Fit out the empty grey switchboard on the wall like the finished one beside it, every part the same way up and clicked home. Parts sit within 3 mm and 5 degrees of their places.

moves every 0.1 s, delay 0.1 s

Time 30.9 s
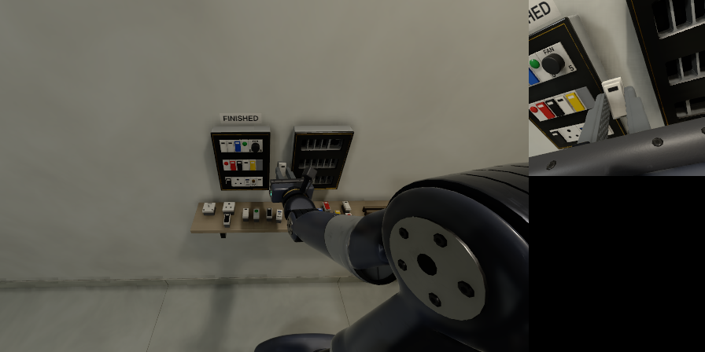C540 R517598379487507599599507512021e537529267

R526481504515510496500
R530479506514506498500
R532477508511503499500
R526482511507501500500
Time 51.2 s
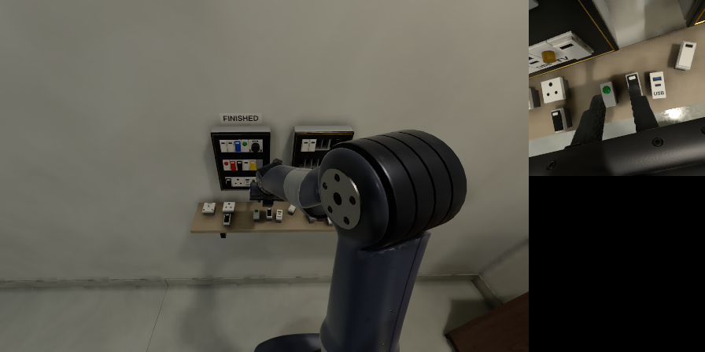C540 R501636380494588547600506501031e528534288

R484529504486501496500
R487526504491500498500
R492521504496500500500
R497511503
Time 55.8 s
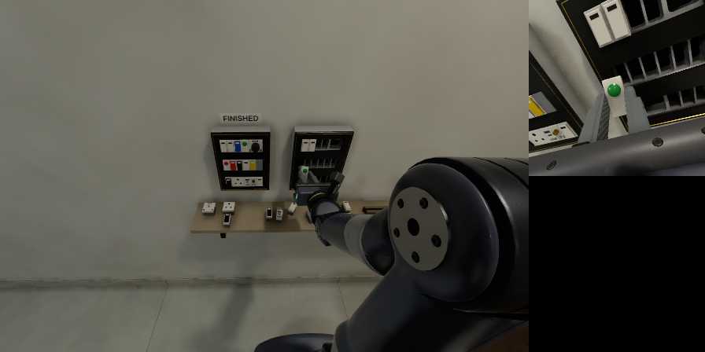C540 R536602380490507599599508509021e539530271

R520480502518506496500
R520479503518505497500
R522477504516504498500
R523476506513502499500
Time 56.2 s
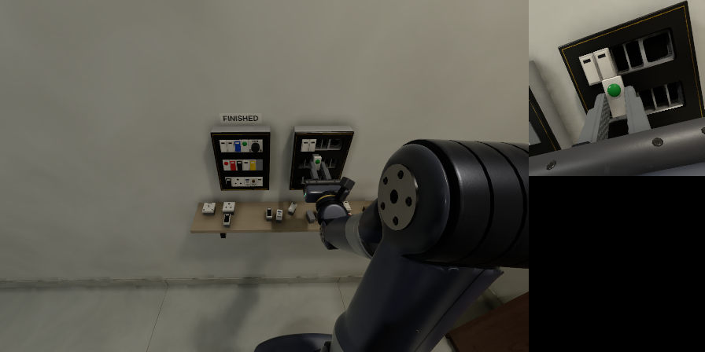C540 R545594381498482598600501502021e541531279

R520480509508501500500
R514486511504500500500
R507493507
hold
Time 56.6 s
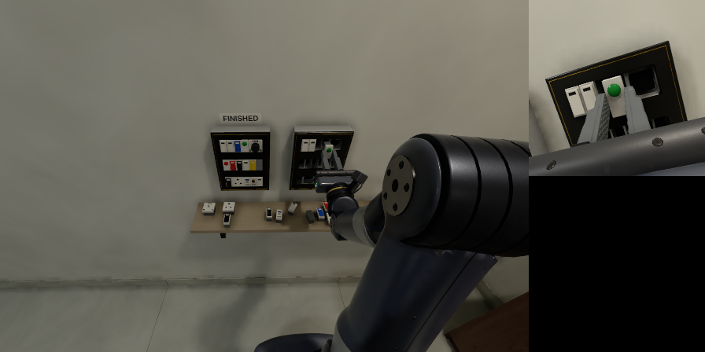C540 R552586384499472596600500501021e543532282

hold
R500499499
hold
R500500501500501500500
R500500503
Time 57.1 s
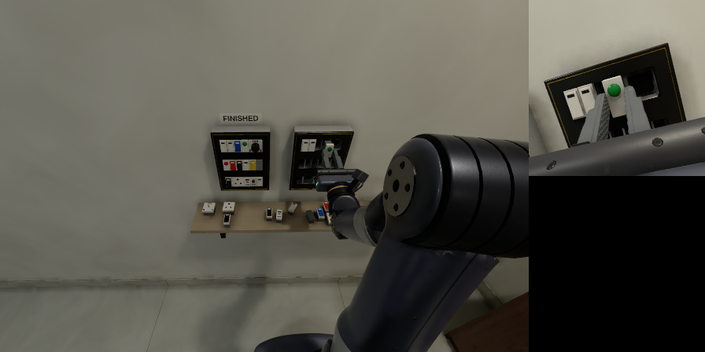C540 R552586385499472596600500501021e544532282

R500499506
R500499509
R500500511
R500500511
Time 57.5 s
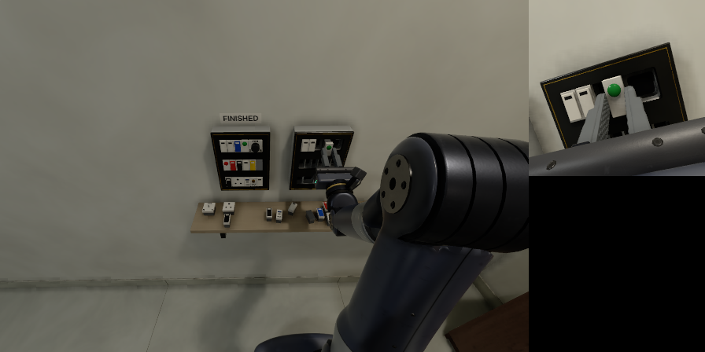C540 R552586387500472596600500500021e544533284

R500500511
R500499511
R500499509
hold
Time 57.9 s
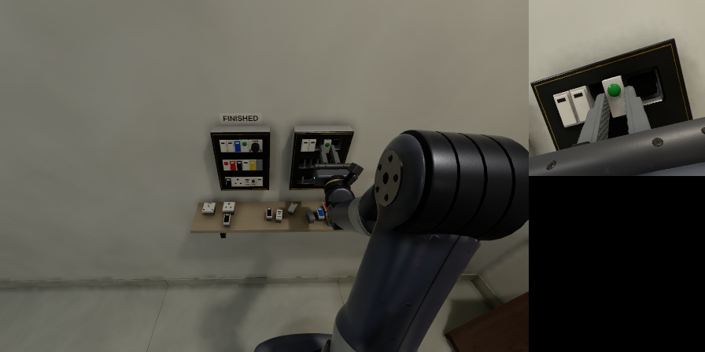C540 R552586392500472596600500500021e544534287

hold
R500499502
R500499501500500500510
R500499501500500500507
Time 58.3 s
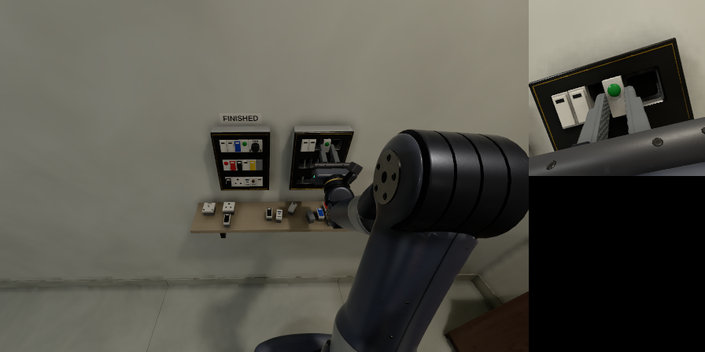C540 R552586392500472596600500500021e544534288

hold
hold
R501500499499500500500
R501501497494500500500
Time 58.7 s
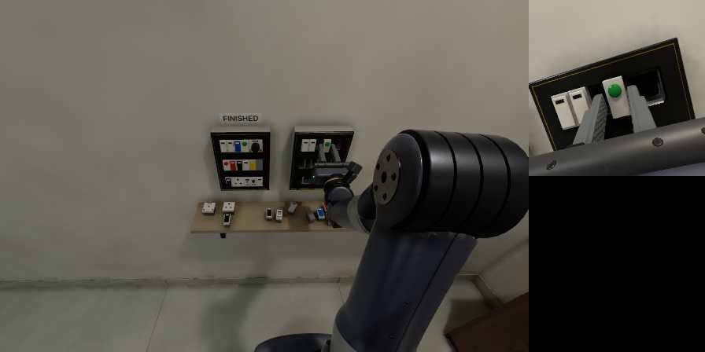C540 R552586393500472596600500500028e544534288

R501503494489500500500
R500504493487500500500
R500505493486500500500
R500505494485499500500
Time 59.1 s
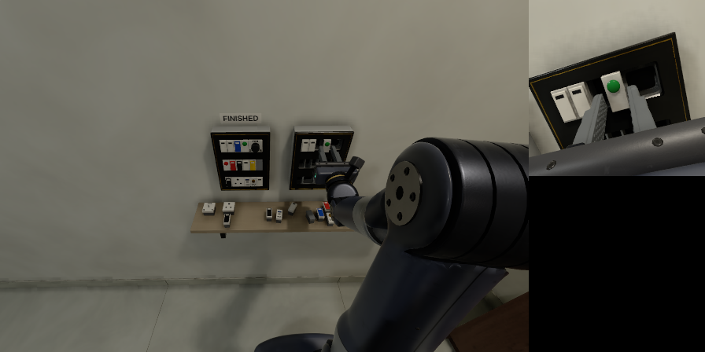C540 R552587391500487599600500500028e543531279

R501504494486499500500
R501502496491500499500
hold
hold
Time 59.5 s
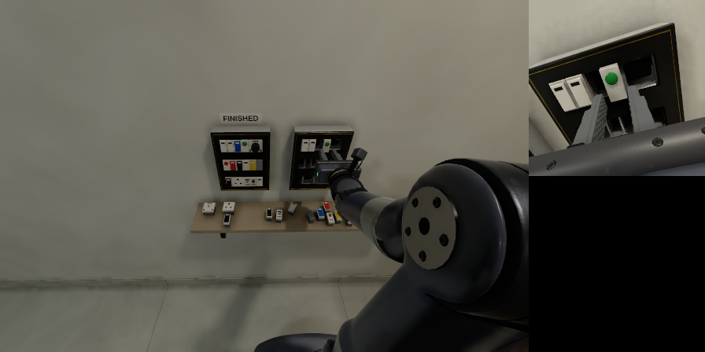C540 R552589389499504600600500501028e541530269

R500500500500500501472
hold
hold
hold
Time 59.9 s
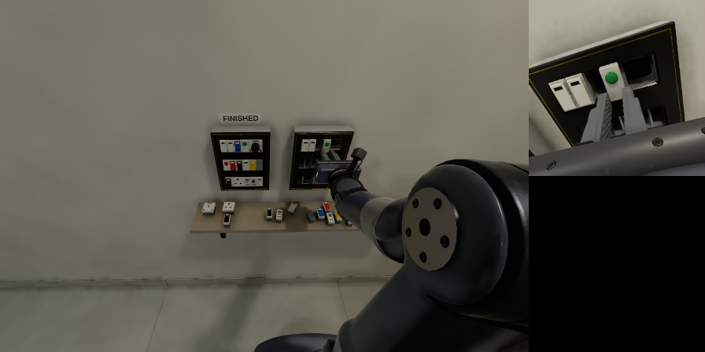C540 R552589389499504600600501501012e541530269

hold
hold
R501499500
R501499504
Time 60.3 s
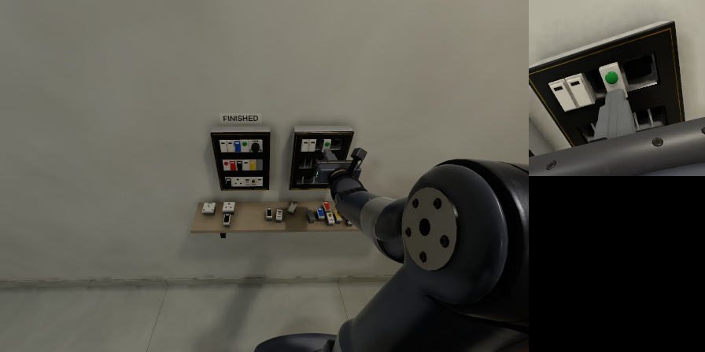C540 R552589389499504600600501501000e541530269

R500500509
R500500510
R500500509
R500498510
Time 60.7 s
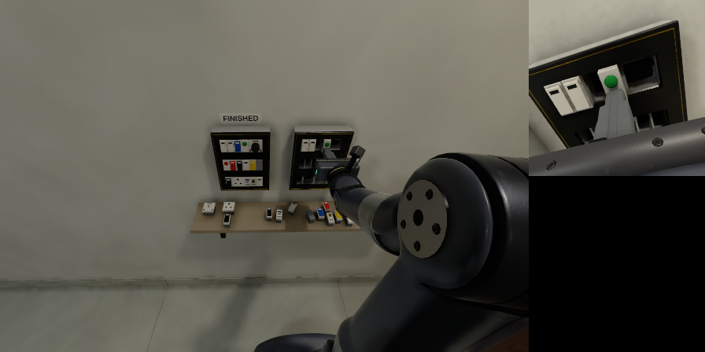C540 R552589392499504600600501501000e541530272

R500498513
R500498514
R500499513
hold
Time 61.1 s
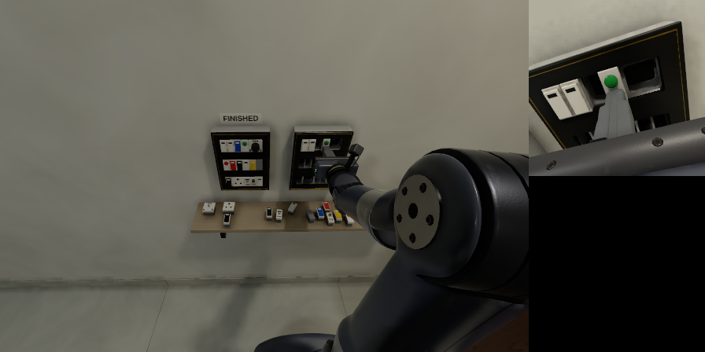C540 R552589394499504600600501501000e542530274

hold
R501499501
R500500491500500499540
R491504481499500499540
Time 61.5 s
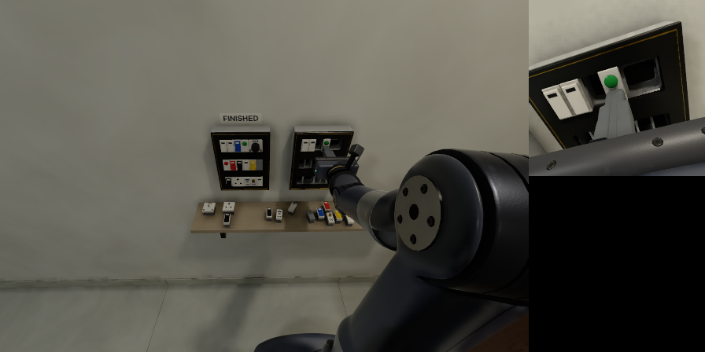C540 R552589393499503600600501501000e542530273

R479510477498500500540
R467516481494499501540
R460520486489497501536
R461520491486494503500
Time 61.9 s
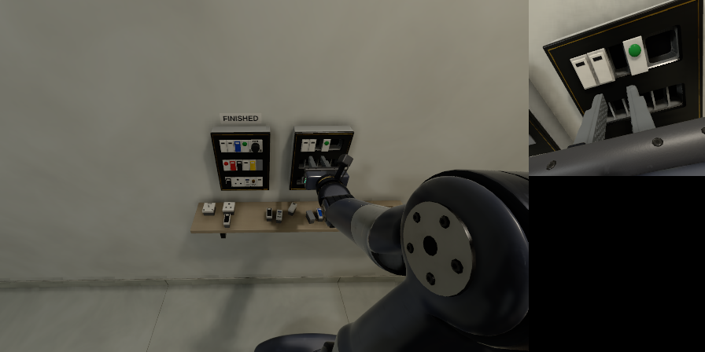C540 R541594384498510599600501502031e540529267

R464519494484492505500
R465518496483492505500
R463518496483492504500
R461520496483494503500
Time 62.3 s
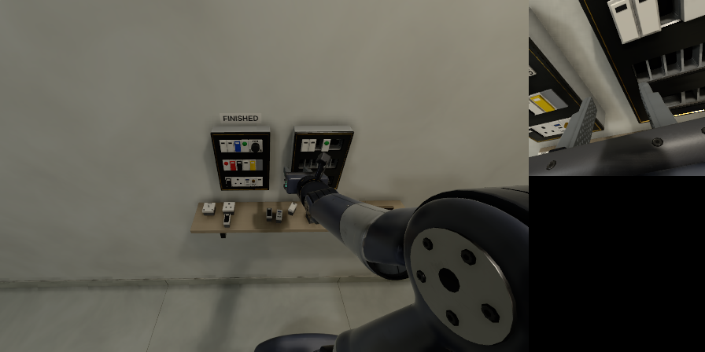C540 R525602382486532594599509512053e539529263

R458522497482496502500
R457523498481497500500
R455523499481497499500
R454524499481498498500
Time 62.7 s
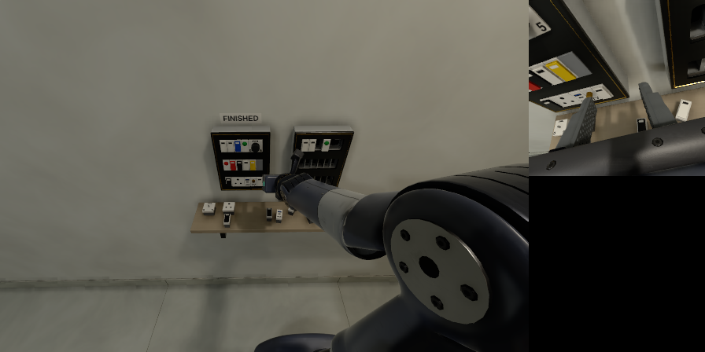C540 R507612381480556581598515514053e537529267

R454525499481499498500
R455524500482499497500
R454524500482500496500
R454525501482501495500
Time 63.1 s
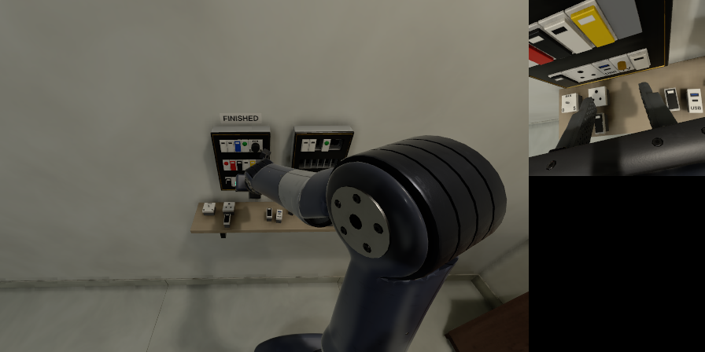C540 R487622382482577562598514511053e530532279

R455525502483503494500
R455526504485505492500
R456525505488506492500
R458526506490505493500
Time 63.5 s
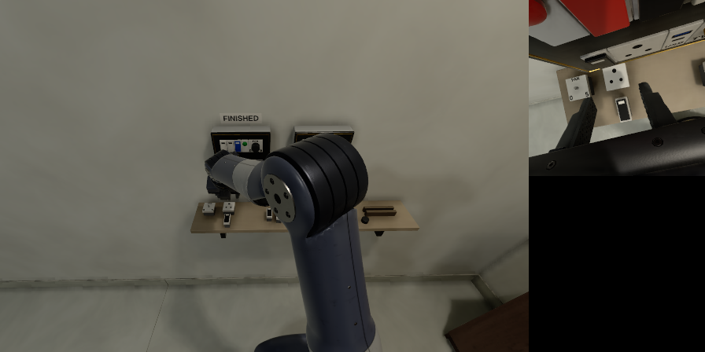C540 R467634383493591542600506503053e515540294

R459526508490504495500
R463526510492502498500
R469524512494501500500
R480518513
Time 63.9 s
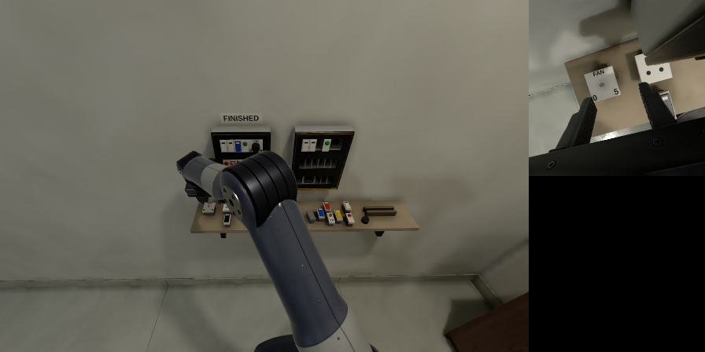C540 R450645387501596529600500498053e499554308

R489513513
R496506508
hold
hold
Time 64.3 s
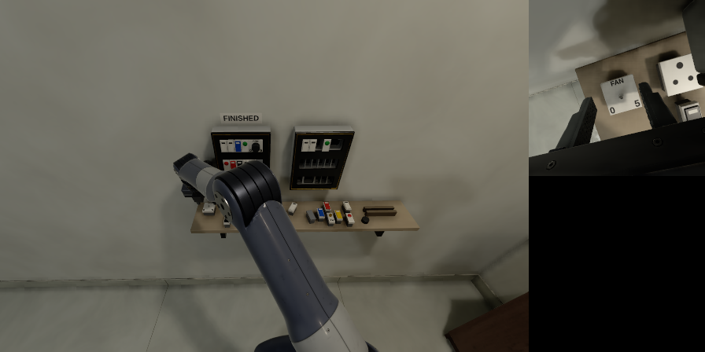C540 R445650391501596528600500497053e494563313

R501499499500500500500
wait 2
R503504498500499500500
R504510496
R503512497
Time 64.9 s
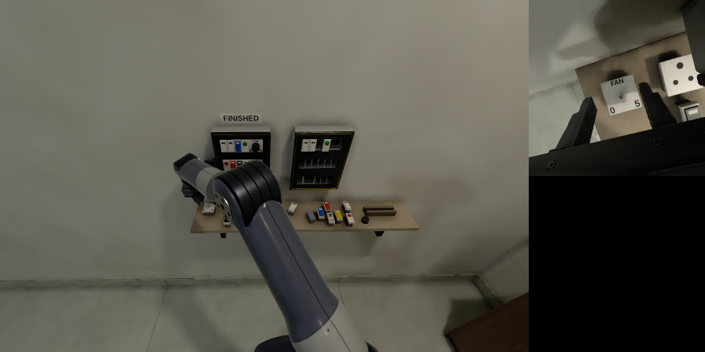C540 R445651391501596528600500498053e494563314

R501511498
R501508499
R501504499
R501501500
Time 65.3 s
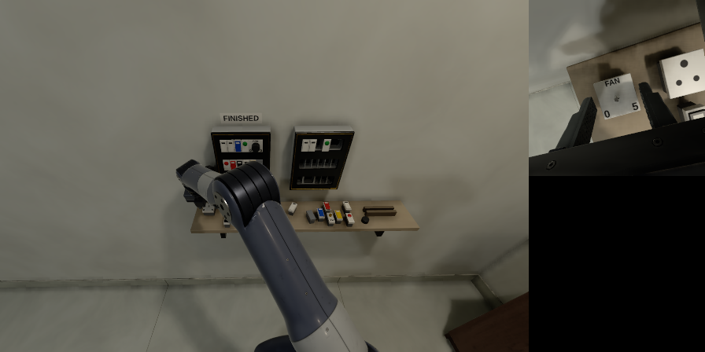C540 R446656390501596528600500498053e494564314

hold
hold
R501499499500500500484
hold
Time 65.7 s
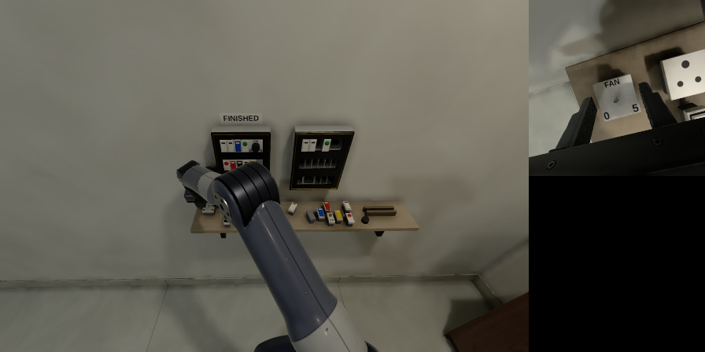C540 R446657390501596528600500498053e493565314

hold
hold
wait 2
R505490494501500501490
R510480488
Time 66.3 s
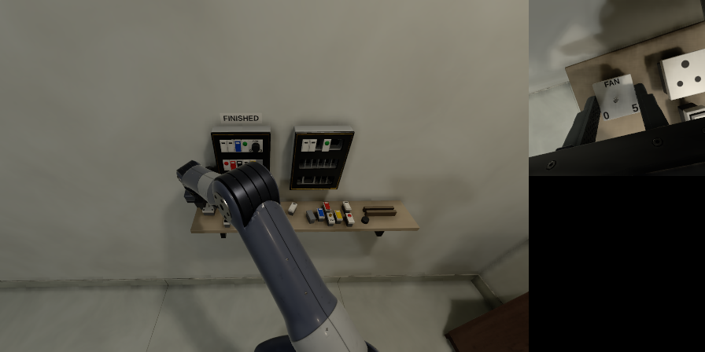C540 R446657390501596527600499498043e493565314

R521472484504499500500
R530469484507499501500
R537468486510498504500
R542468487512495507500
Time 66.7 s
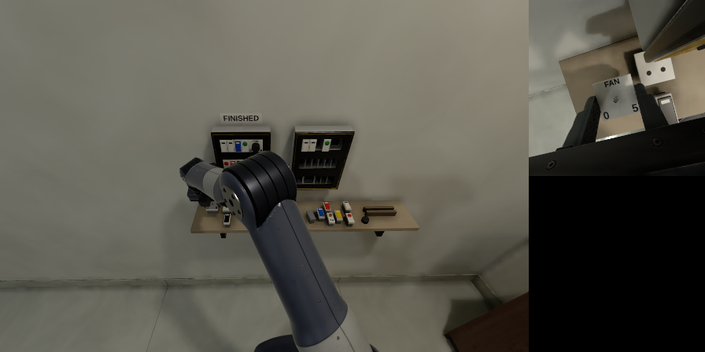C540 R454647385499594533600501499043e501553306

R542471489513493509500
R542473491513493510500
R541474493514495510500
R541475494516497508500
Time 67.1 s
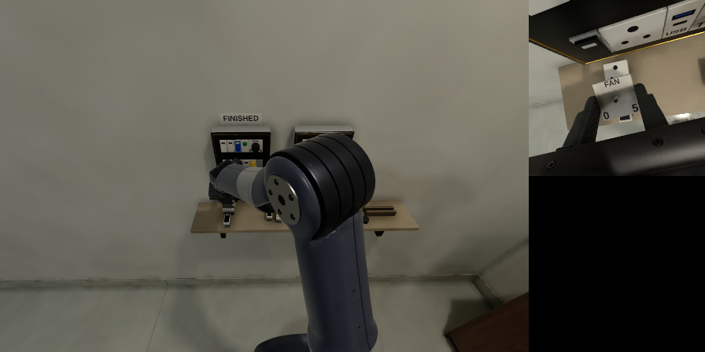C540 R471634381484585550599513509043e518538291

R542475495518498507500
R542476496518499506500
R542476496518500505500
R542476497519501505500
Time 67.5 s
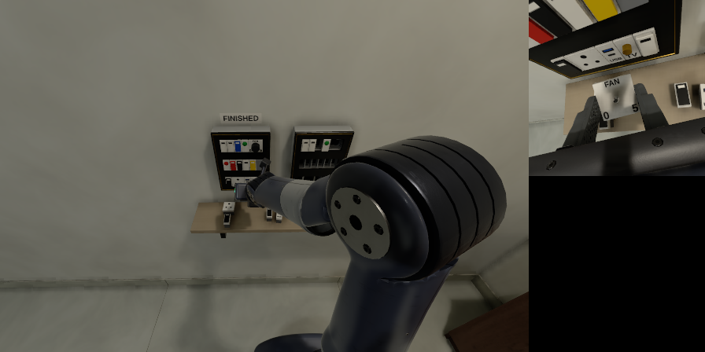C540 R489624378474567569596520517043e531531277

R542476499519502504500
R542476500519503503500
R542477500519504502500
R543477500520505501500
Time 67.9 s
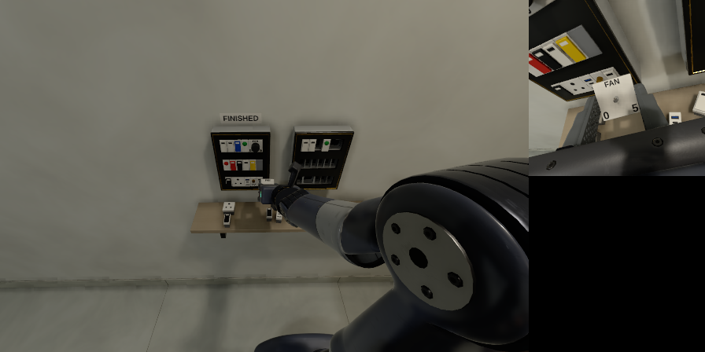C540 R507614377473544586596520520043e537529268

R542477501519505500500
R541478502519506500500
R538480503518507498500
R535481503518508496500
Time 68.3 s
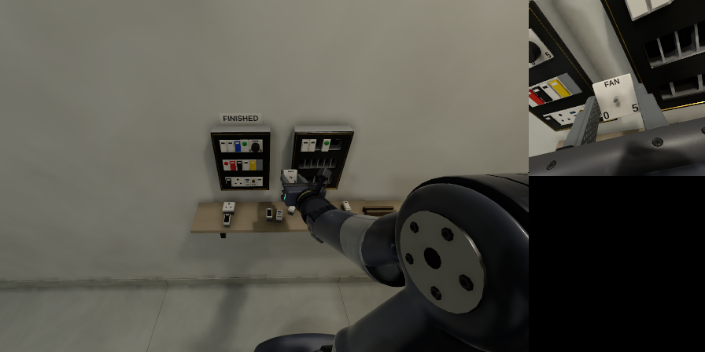C540 R525604377479518596597515518043e539529267

R532483502517509496500
R530484503517510496500
R533483504517509496500
R538480506517507496500
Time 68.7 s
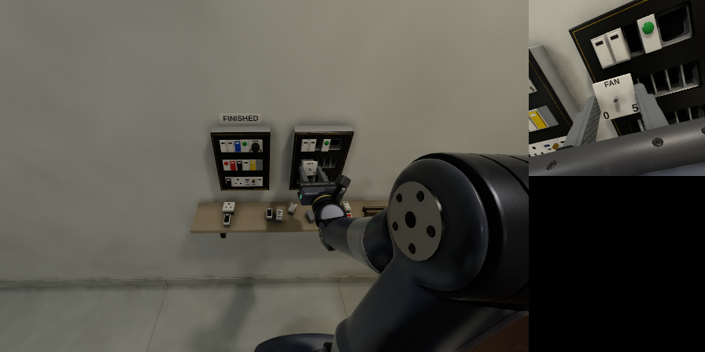C540 R539597378492493599600505508043e540530274

R540479508514505498500
R537480510510502500500
R529485511
R520490511502500500500
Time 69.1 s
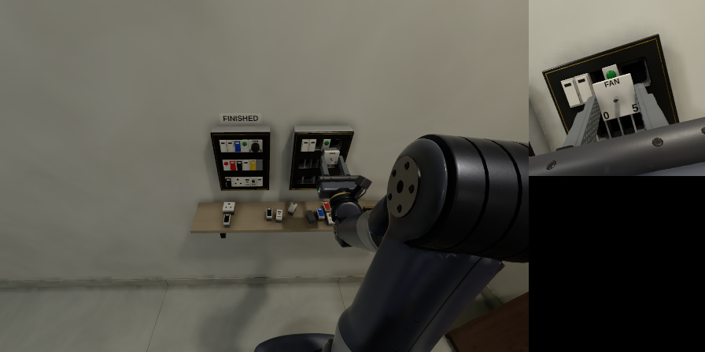C540 R555588382499474596600500501043e545532282

R509495507
R503498502
hold
hold
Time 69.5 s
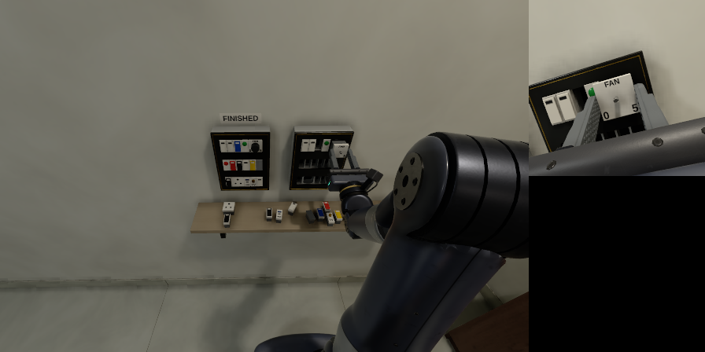C540 R561586385499472596600500501043e547533283

hold
hold
R499500500
R499501500
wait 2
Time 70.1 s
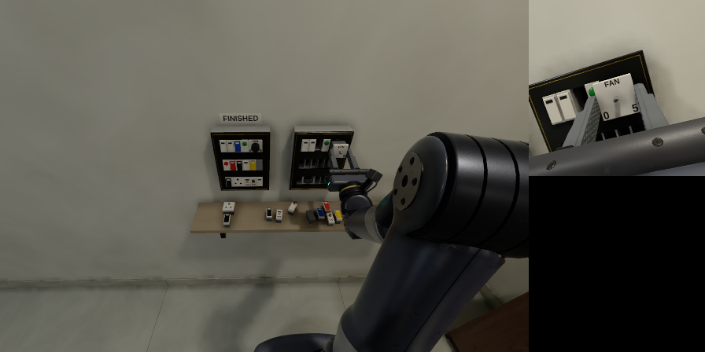C540 R561586385499472596600500501043e547533283

hold
R500499501501501500500
R500498503
R500498506
R500499509
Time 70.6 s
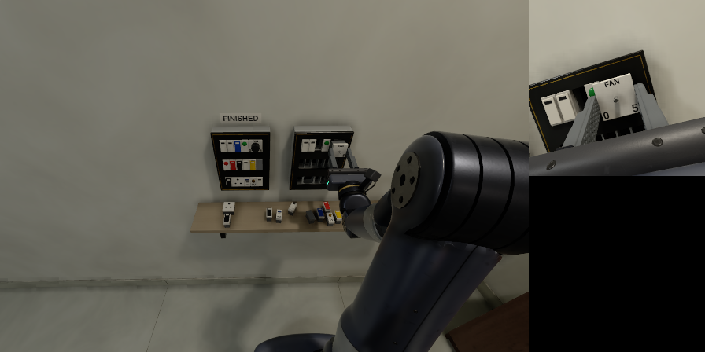C540 R560586386500471596600500500043e547533284

R500500511
R500500511
R500499510
R500499510500500500500
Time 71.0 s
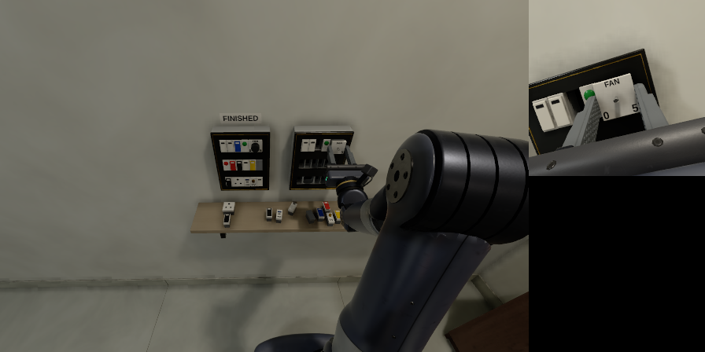C540 R560586390500472596600500500043e547534287

hold
R500499501
R500499501
hold
R500499501500500500510
R500499501500500500507
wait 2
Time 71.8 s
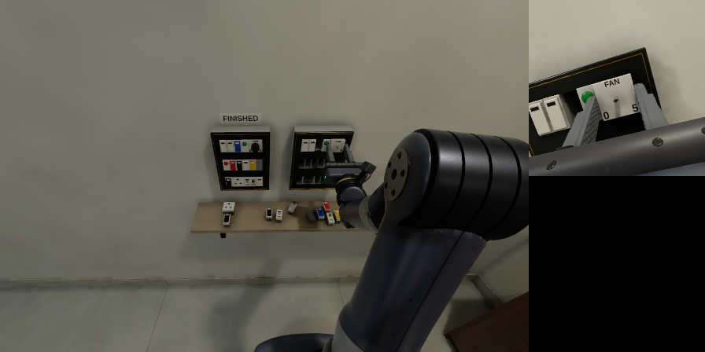C540 R560586392500472596600500500043e547534288

hold
hold
R500499500499500500500
R499496494492500500500
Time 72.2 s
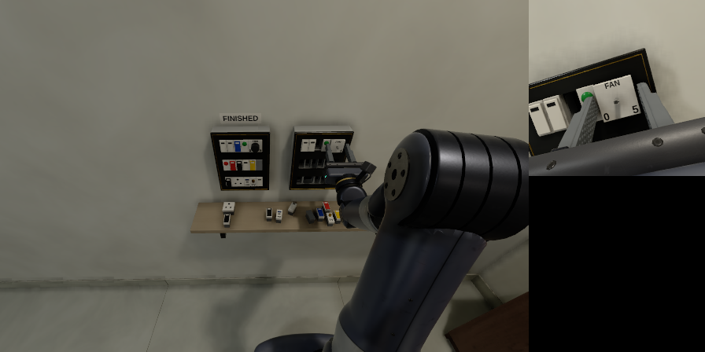C540 R561586392500472596600500500050e547534288

R499494487486499500500
R501495488489500500500
R502498495
hold
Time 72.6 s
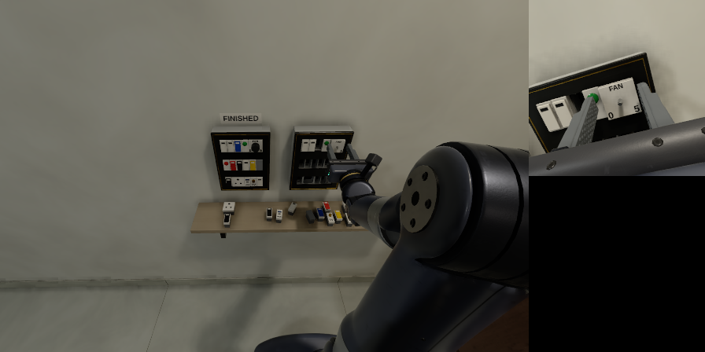C540 R560584389500486599600500500050e544531276

R500500500500500500466
hold
hold
hold
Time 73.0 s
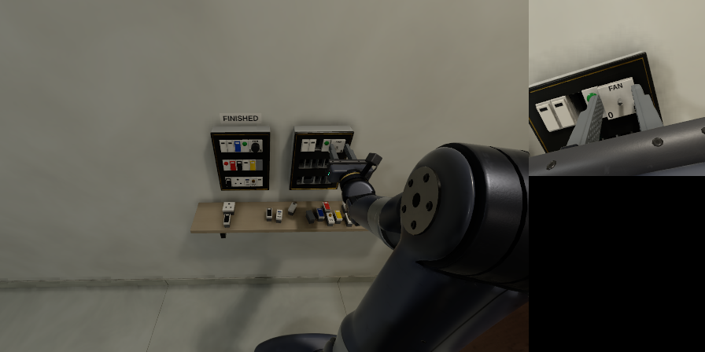C540 R560584389500486599600500500032e544531275

hold
hold
hold
R501500504
